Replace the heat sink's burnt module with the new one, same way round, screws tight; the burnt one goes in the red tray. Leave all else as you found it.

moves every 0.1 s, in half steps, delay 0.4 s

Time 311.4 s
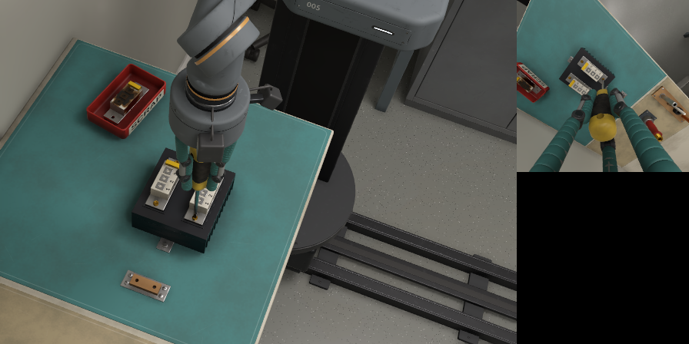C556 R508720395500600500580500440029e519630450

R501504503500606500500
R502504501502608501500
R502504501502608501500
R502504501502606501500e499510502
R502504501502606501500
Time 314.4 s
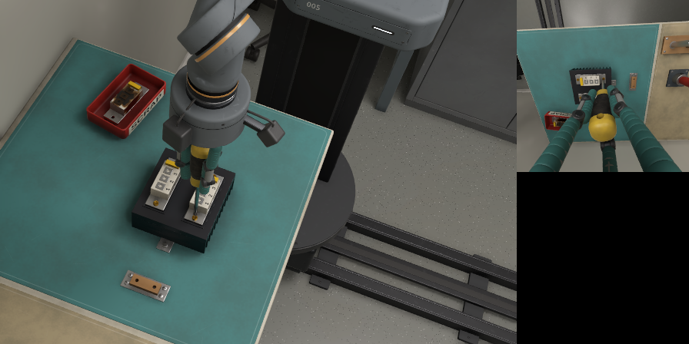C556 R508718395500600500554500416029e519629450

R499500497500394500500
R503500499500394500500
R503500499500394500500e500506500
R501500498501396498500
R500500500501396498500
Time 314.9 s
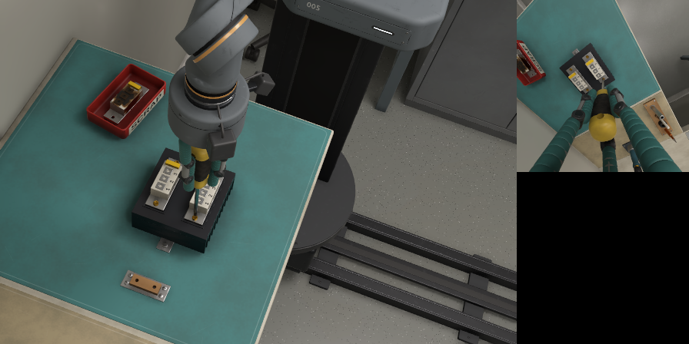C556 R507719395500600500600500500029e519629450

R503500499500396500500
R504498500500394500500
R502500501500402500500
R500506500500440500500
R500512500500486500500
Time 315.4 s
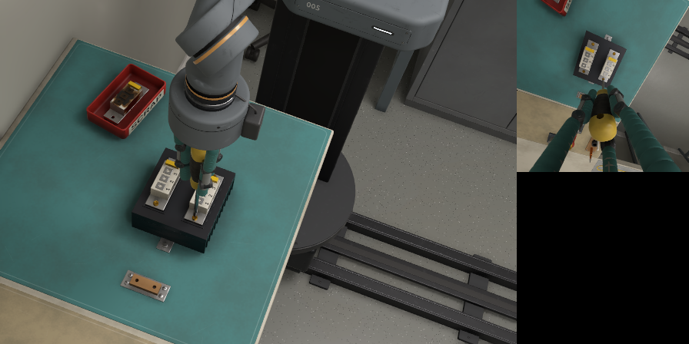C556 R508719394500600500554500584029e519629450

R500508500500538500500
R499504502500578500500
R497504501500596500500e496510500
R497504501500600500500
R497504501500600500500
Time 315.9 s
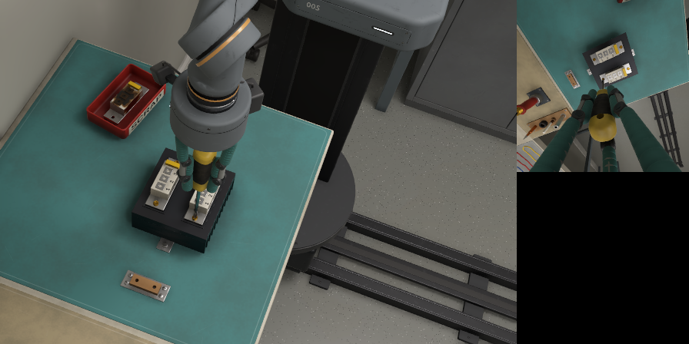C556 R508720394500600500505500600029e520629449

R497504501500600500500
R497504501502600501500
R499504502502600501500
R499504502500598500500
R499504504499600502500
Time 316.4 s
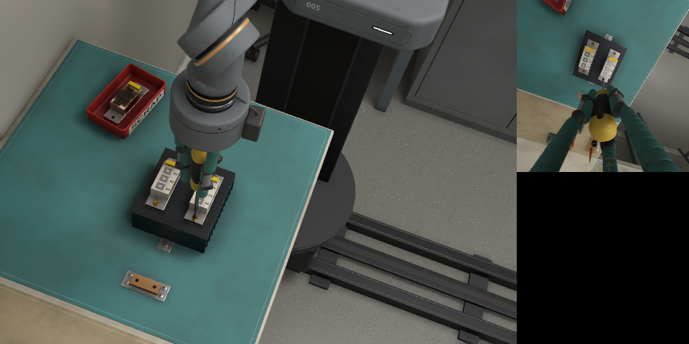C556 R508720394500600499581500558029e519630450

R499504502500600500500e497508503
R499504502502598501500
R499504502502600501500
R501504503499600502500
R501504503499600502500
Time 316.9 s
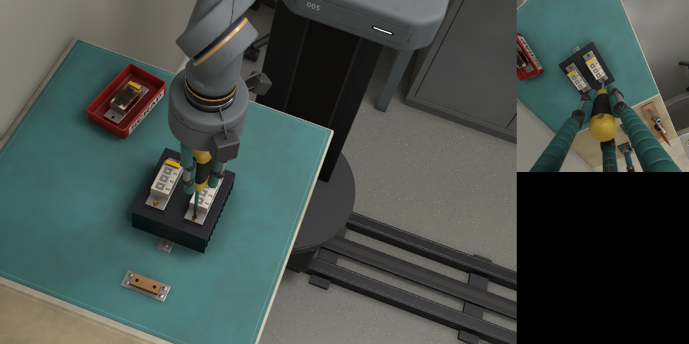C556 R508720395500600499595500469029e519630450

R501504503502600501500
R499504502502600501500
R501504503502592501500e499508502
R501504503500558500500
R499504502500522500500
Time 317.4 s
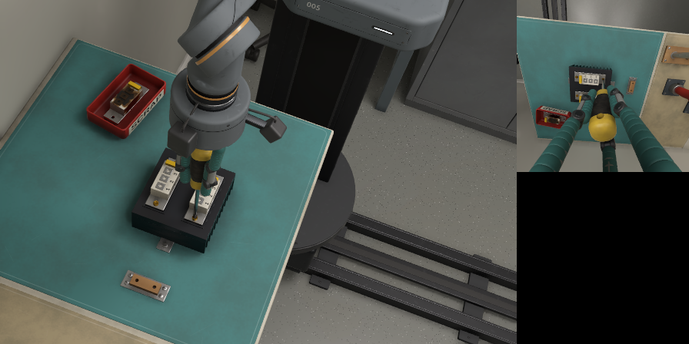C556 R508720395500600500531500405029e519630450

hold
hold
R500504500502546501500
R502504501502588501500
R502504501500602500500
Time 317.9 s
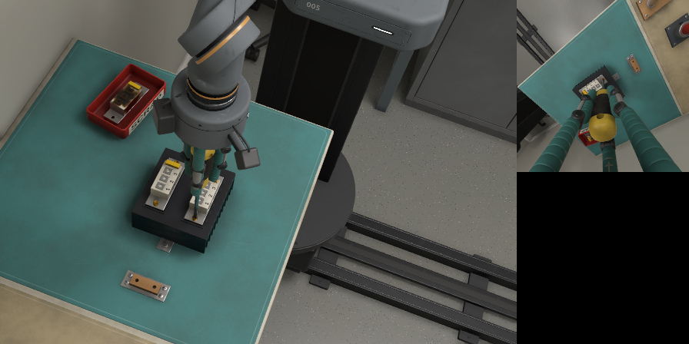C556 R508720395500600499479499402029e519631451

R500504500500596500500
R500504500500564500500
hold
hold
hold
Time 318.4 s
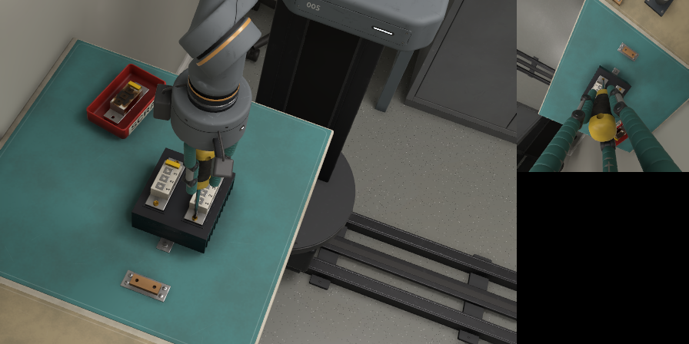C556 R508720395500600500429500430028e519631451

R499500502501500498500
R499496502501494498500
R499486502
R502474501
R501460498
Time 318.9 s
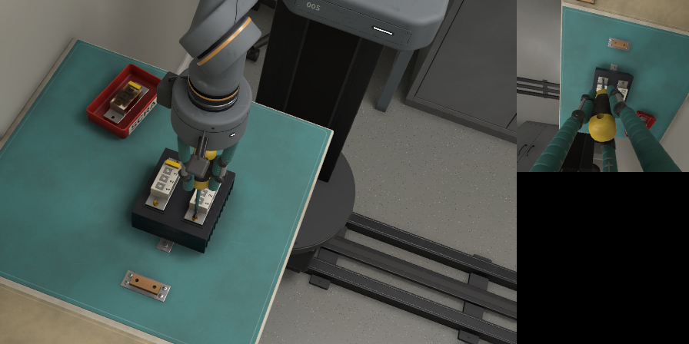C556 R508720395500600500418500443029e519630451

R502454501502500501500
R517468517513506501500
R532488534523512501500
R540500539530512501500
R542504540532506502500
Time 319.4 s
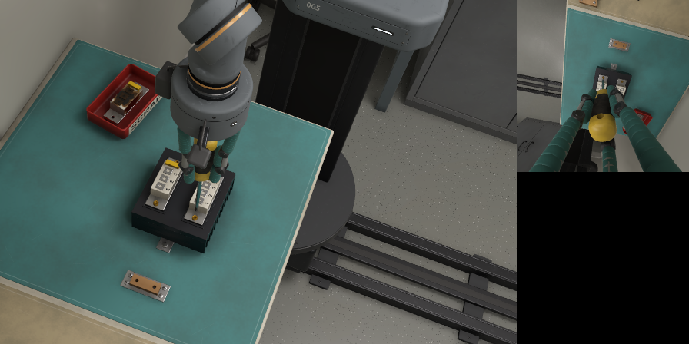C556 R508712395501600500419501441029e520628452

R542506542532504502500
R543508545530504501500
R543510545530504499500e519518469
R541512544530502499500e518524466
R539524539530502501500
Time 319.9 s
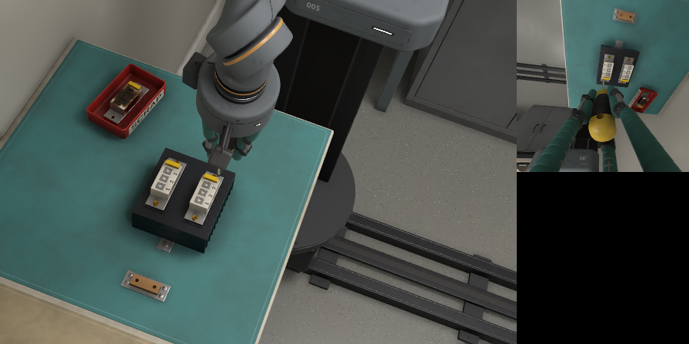C556 R518711406501597525415514450029e525628444

R533540532527502502500
R523560518526504499500
R514576503526504499500
R505584493521502502500
R502580490513500501500
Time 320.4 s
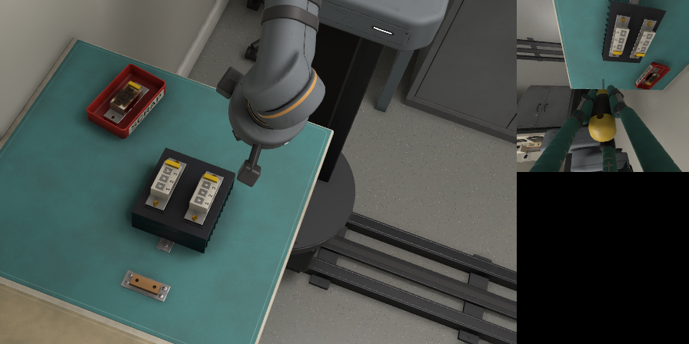C556 R529717417501586550413526457029e531635435

R500560494504500500500
R500542496
R498526489
R497516481
R498510478
